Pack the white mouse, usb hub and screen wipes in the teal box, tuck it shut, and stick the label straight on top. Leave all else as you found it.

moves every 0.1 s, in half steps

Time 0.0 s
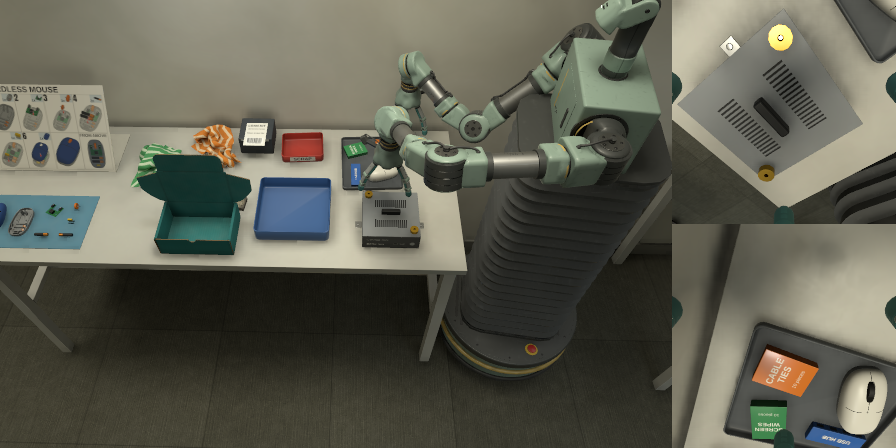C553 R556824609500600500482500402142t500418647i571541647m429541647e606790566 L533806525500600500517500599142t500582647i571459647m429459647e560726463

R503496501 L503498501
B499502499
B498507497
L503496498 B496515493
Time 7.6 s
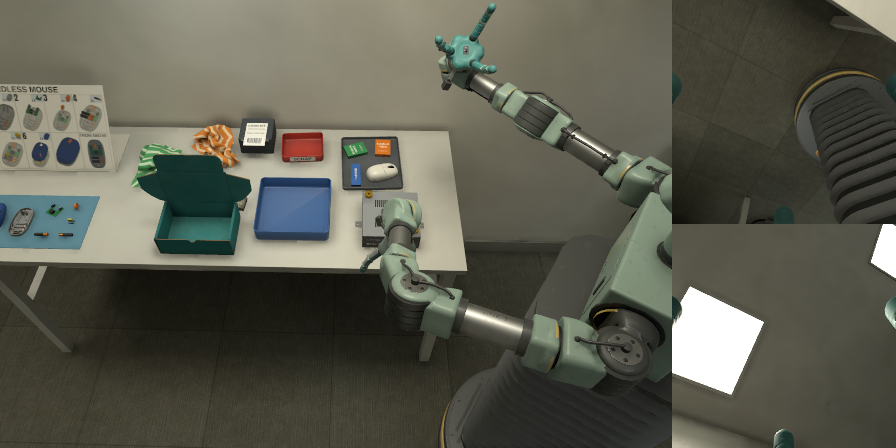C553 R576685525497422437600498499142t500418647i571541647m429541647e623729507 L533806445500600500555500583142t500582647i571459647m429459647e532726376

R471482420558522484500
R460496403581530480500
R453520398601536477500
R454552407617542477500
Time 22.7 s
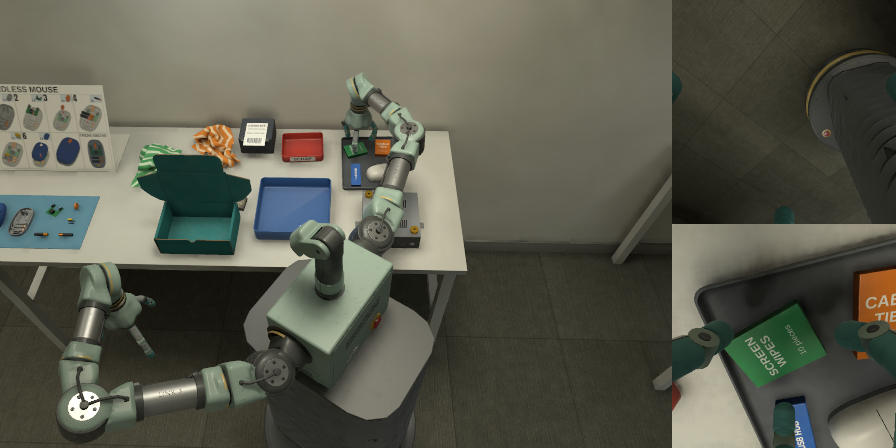C553 R514838601500600500573500432079t500453647i541524647m459524647e549778539 L367808402500600500532500595142t500582647i571459647m429459647e377754333

R497508495500498500500
R492522491
R491532489
R491536489
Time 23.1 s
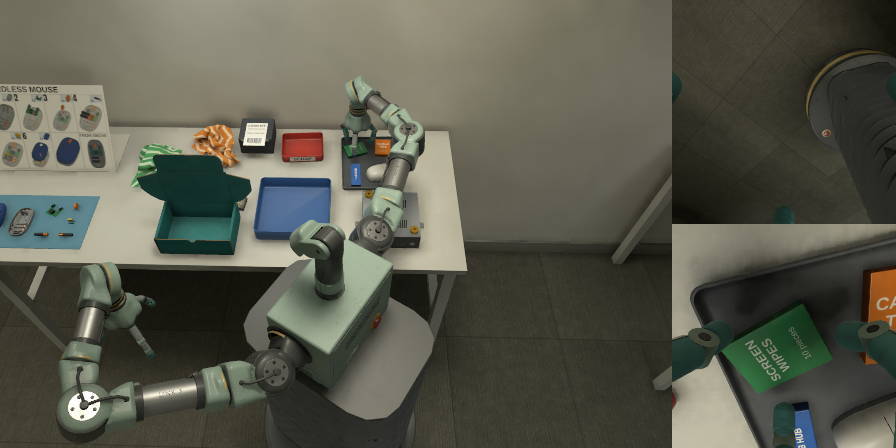C553 R513842600500600500574500433079t500453647i541524647m459524647e549779539 L367808402500600500532500595142t500582647i571459647m429459647e377754333

R495536491501498502500
R497532495
R500522496
hold
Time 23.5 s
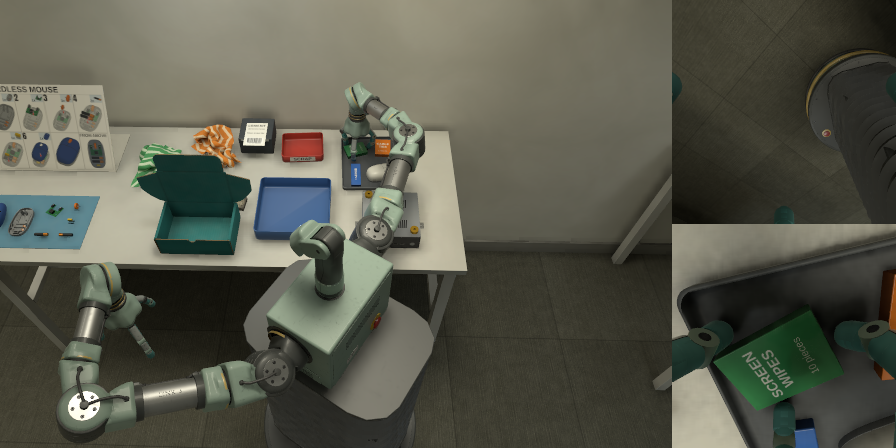C553 R513847600500600500574500433079t500453647i541524647m459524647e550780539 L367808403500600500532500595142t500582647i571459647m429459647e377754333

R501502497500500500500
hold
hold
hold
R501498497t500504500i496498500m504498500
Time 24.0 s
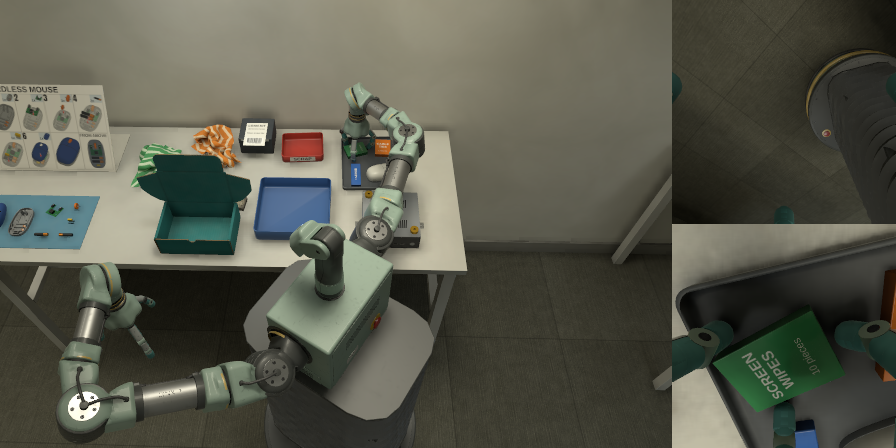C553 R513847600500600500574500433079t500453647i541524647m459524647e549781539 L367808402500600500532500595142t500582647i571459647m429459647e377754333

R501494497t500505500i496497500m504497500
R501478497t500505500m504497500
R501456497500504500500t500505500i496497500m504497500
R501426497500514500500t500505500i495498500m504497500
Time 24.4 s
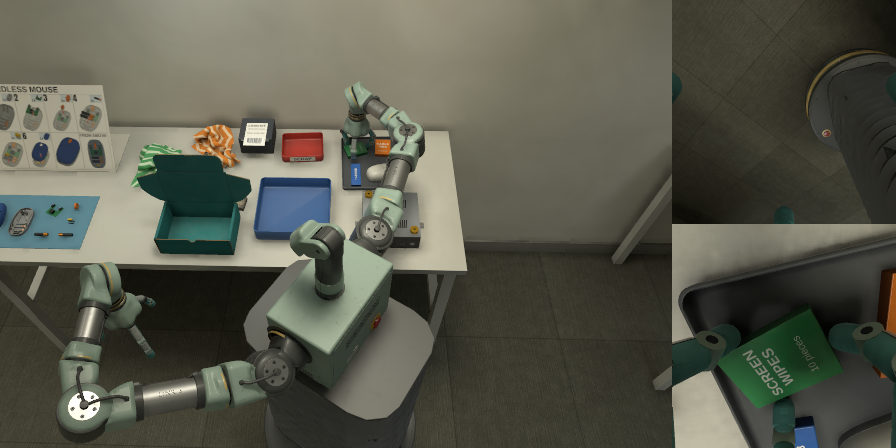C553 R513845600500600500574500433069t500458647i537521647m463521647e550780539 L367809403500600500532500595142t500582647i571459647m429459647e377754333

R500400496500528500500t500505500i495498500m505498500
R492376486500546500500t500505500i495498500m505498500
R480366470500560500500t500506500i496497500m505497500
R455386441500570500500t500506500i495497500m505497500
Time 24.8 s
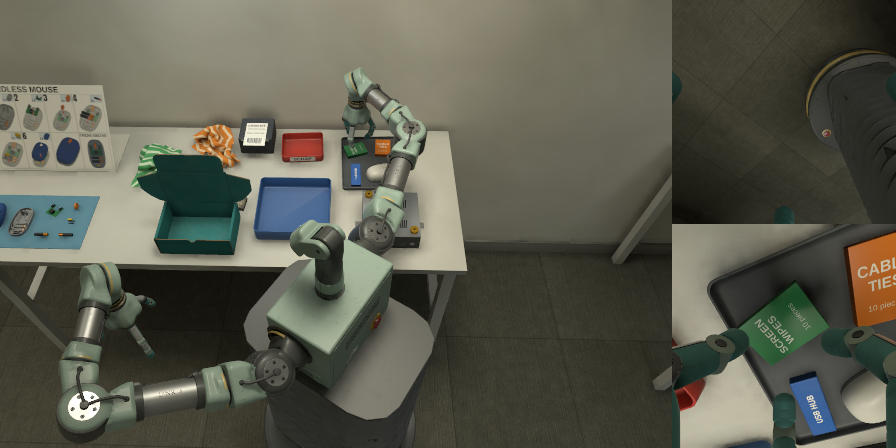C553 R512829598500600500560500420056t500465647i532519647m469518647e550776539 L367808402500600500532500595142t500582647i571459647m429459647e377754333

R431416408500574500500t500506500i495497500m505497500
R412452385500574500500t500506500i495497500m505497500e511494496
R401476370500572500500t500506500i495497500m505497500e507492496
R397490363500572500500t500506500i495497500m505497500e492492502
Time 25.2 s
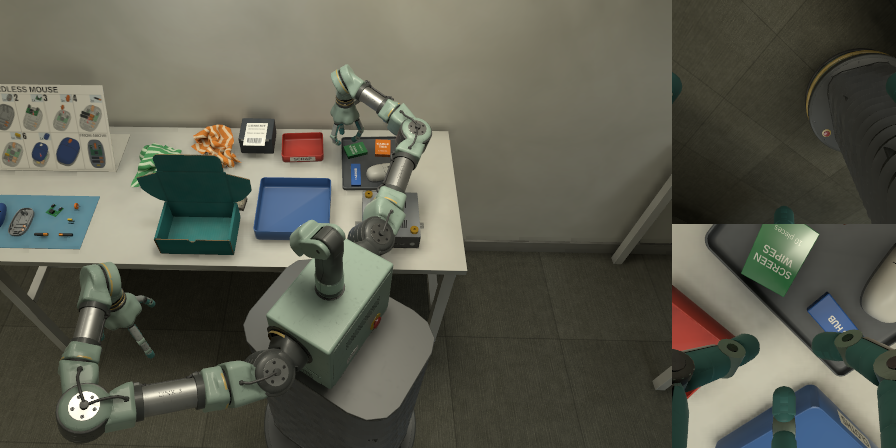C553 R500819584500600501526501403042t500473647i526515647m475515647e552775538 L367808402500600500532500595142t500582647i571459647m429459647e377754333

R395496360500570500500t500505500i495497500m505497500e481492507
R395498360498570501500t500505500i495497500m505497500
R394498361498570501500t500505500i495497500m505497500
R394500361498570501500t500505500i495497500m505497500
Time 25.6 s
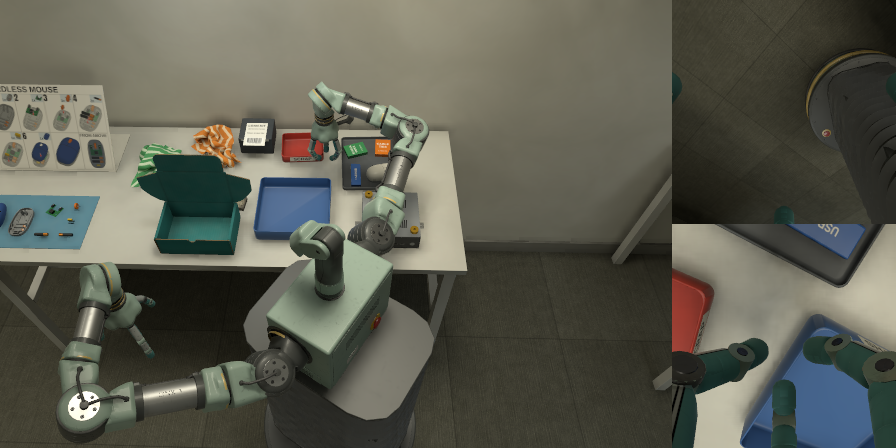C553 R484819563500600501489501401028t500480647i520512647m481511647e549773539 L367808402500600500532500595142t500582647i571459647m429459647e377754333

R395500360498570501500t500505500i495497500m505497500
R397500363498568501500t500505500i495497500m505497500
R402500367498564501500t500505500i495497500m505497500
R417500389498556501500t500505500i495497500m505497500
